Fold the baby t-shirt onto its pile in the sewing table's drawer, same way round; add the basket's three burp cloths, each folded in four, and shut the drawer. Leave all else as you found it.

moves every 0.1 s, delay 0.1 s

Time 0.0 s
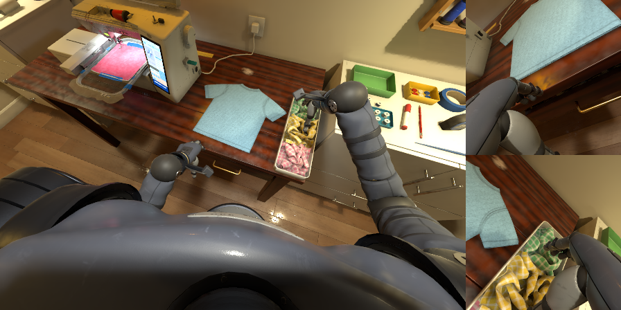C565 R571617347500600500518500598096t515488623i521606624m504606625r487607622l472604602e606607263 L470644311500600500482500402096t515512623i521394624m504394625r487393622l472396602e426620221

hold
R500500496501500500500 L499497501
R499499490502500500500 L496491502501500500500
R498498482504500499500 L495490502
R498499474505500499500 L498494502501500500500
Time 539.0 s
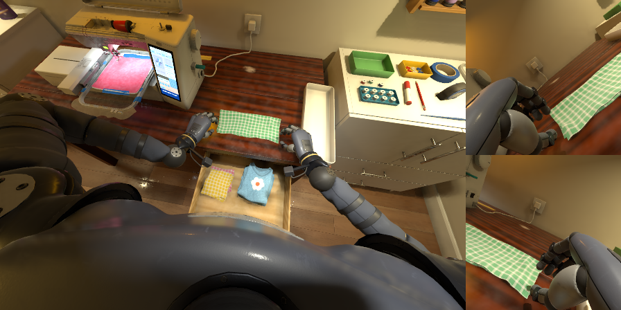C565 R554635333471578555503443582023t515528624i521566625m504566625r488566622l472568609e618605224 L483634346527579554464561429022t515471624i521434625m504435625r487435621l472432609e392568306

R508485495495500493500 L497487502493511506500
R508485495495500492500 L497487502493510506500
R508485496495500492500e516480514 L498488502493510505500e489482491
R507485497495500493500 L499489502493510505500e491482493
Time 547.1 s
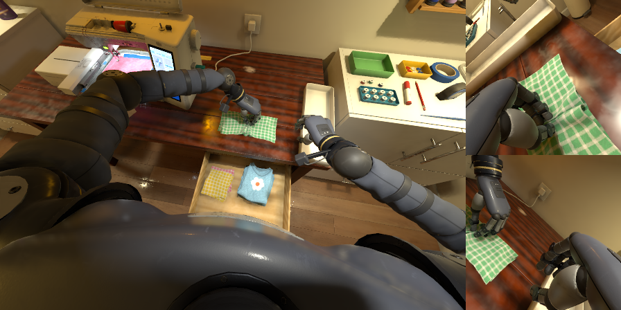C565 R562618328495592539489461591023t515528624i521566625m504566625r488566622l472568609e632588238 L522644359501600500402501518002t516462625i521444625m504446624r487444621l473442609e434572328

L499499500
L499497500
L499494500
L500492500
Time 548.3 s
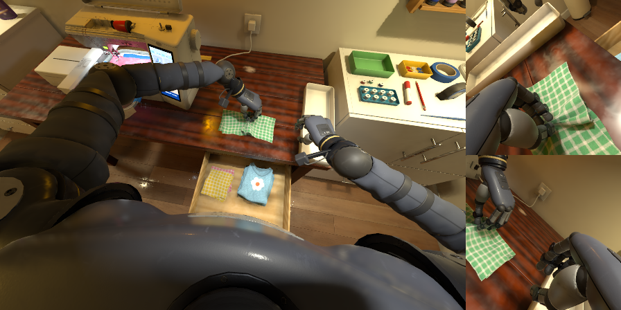C565 R562618328495592539489461591023t515528624i521566625m504566625r488566622l472568609e632588238 L521638359500600500402500518000t516462624i521446625m504447624r487444621l473442609e432568329

hold
L500501499
L500503499
L500505500
L500506500
L500507500
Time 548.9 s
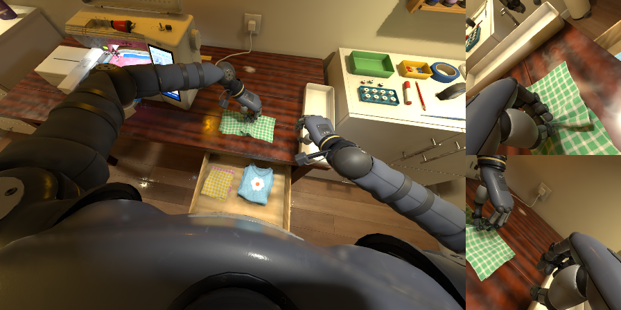C565 R562618328495592539489461591023t515528624i521566625m504566625r488566622l472568609e632588238 L521639359500600500402500518000t516462624i521446625m504447624r487444621l473442609e432569329

L500509500
L500508500
L500506500
L500505500
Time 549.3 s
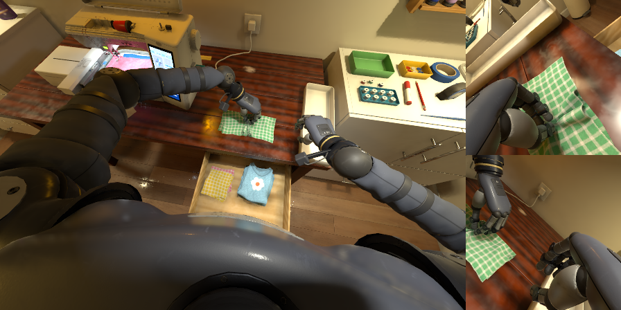C565 R562618328495592539489461591023t515528624i521566625m504566625r488566622l472568609e632588238 L521643359500600500402500518000t516462624i521446625m504447624r487444621l473442609e433571328

L500504500
hold
hold
Lt498505500i500494501m500493502r500495500l500496500
Lt498515500i500483501m500486502r500488500l500490500
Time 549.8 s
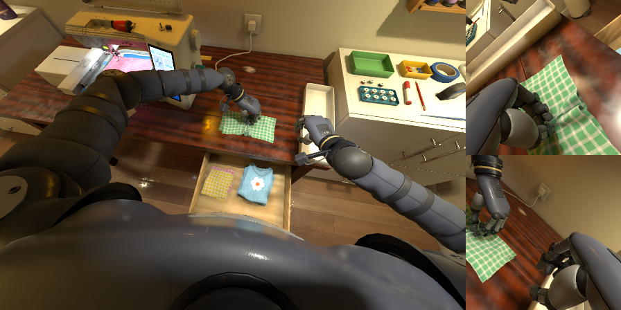C565 R562618328495592539489461591023t515528624i521566625m504566625r488566622l472568609e632588238 L521644359501600500402500518000t516462624i521446625m504447624r487444621l473442609e433572328

Lt498527499i500477499m500479501r501483500l500485500
Lt499530498i500474498m500479500r501480501l500479500
Lt500521499i500477498m500483500r500485500
Lt500506500i500491500m501487500r500490500l500490499
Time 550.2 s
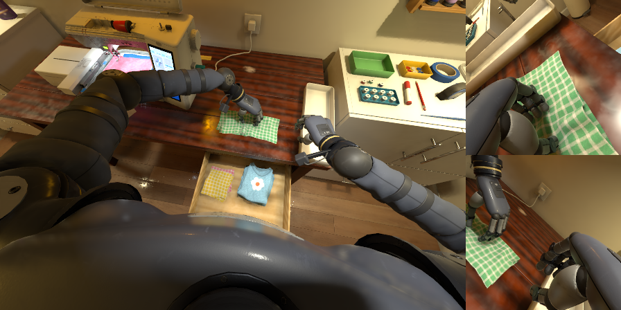C565 R562618328495592539489461591023t515528624i521566625m504566625r488566622l472568609e632588238 L521644359500600500402500518045t515485624i521423624m504427625r488427622l472425610e433572328

Lt501497501i500501501m501491500
Lt501493501i500507502m500502500r500505500l500505500
Lt501485500i500511501m500509500
Lt501478497i500514499m500512499r500506500l500506500
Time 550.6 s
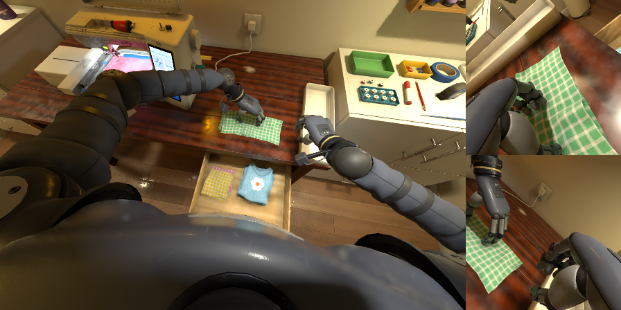C565 R562618328495592539489461591023t515528624i521566625m504566625r488566622l472568609e632588238 L521644359501600500402500518059t515490624i521416625m504415625r488418622l472417609e433572328

Lt501485498i500510499m500509499r500505500l500505500
Li500507499m500508499r500508500l500508500
Lt500501501i500503500m500506500r500509500l500508500
Lt499503501r500507500l500507500
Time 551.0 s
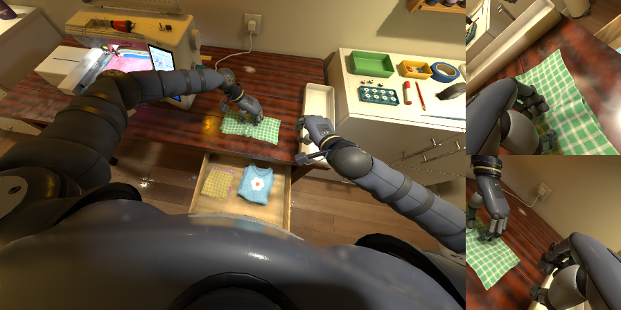C565 R562618328495592539489461591023t515528624i521566625m504566625r488566622l472568609e632588238 L521645359500600500402500518028t516472622i521429624m504428624r488427622l472426609e433572328

Lt499504501m500503501r500505500l500505500
Li500501501r500504500l500504500
Lt500503501m500502501
Lm500502500r500502500l500502500
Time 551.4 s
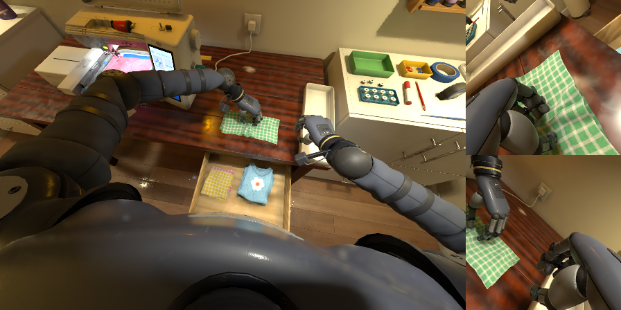C565 R562618328495592539489461591023t515528624i521566625m504566625r488566622l472568609e632588238 L521644359500600500402500518028t515475623i521431625m504433625r488435622l472434609e433572328

Lt500501500i500501500m500502500r500502500l500502500
Lt500499500m500502500r500502500l500502500
Lr500502500
hold
L500499500i500501500m500501500l500501500
L501498500r500501500
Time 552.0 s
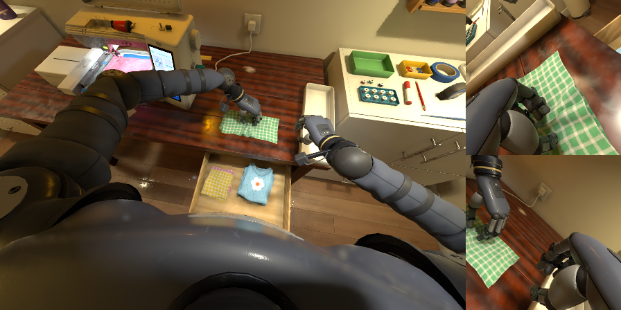C565 R562618328495592539489461591023t515528624i521566625m504566625r488566622l472568609e632588238 L521644359500600500402500518027t515476624i521432625m504435625r488439622l472437609e433572328

L501496500m500502500
L502495499t500502500i500495500m500492500r500490500l500490500
L502495500t500511500i500487500m500485500r500484500l500484500
L501497500t500512500i500486500m500485500r500480500l499483501
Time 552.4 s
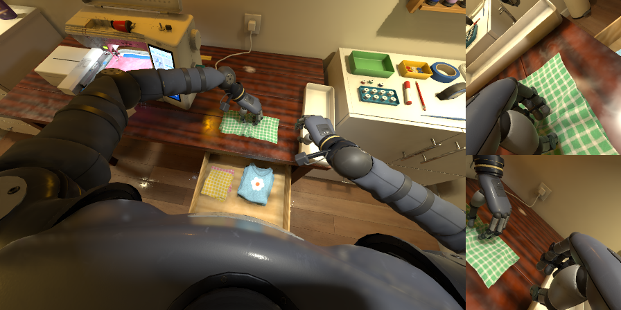C565 R562618328495592539489461591023t515528624i521566625m504566625r488566622l472568609e632588238 L522643358500600500402500518031t515477624i521430625m504432625r488434622l472432610e433571328

Lm500489500l501487500
Li500496500l501493499
L500499500
Lr500499500
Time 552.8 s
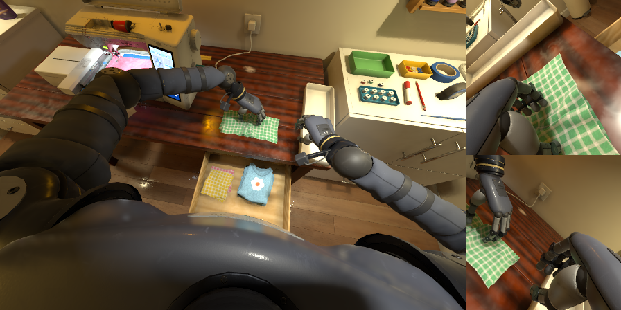C565 R562618328495592539489461591023t515528624i521566625m504566625r488566622l472568609e632588238 L522642358500600500402500518055t515488624i521418625m504418625r488418622l472416609e434571328

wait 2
L500501500
L500502500
L500503499
L501504500
